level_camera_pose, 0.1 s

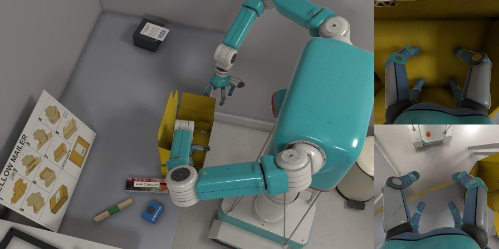R 153 1411 991, -6 98 -18, -97 -9 -21, 82, tips 0 -50 123, 46 0 123, 0 45 123, -46 0 123. L 10 1468 732, 0 100 0, 52 0 -85, 87, tips 0 50 123, 50 0 123, 0 -50 123, -50 0 123. Base. Camera 2283, 1 86 51, 100 -2 0
R538853498494598482403491479082t500500500i500500500m500500500r500500500 L502867433500600500552500415087t500500500i500500500m500500500r500500500 B500500500

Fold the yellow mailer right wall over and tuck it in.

R534853500495598480405489472075t500501500i492500499m500494499r508500499 L503870433500600500553500415087i510500500r493500500
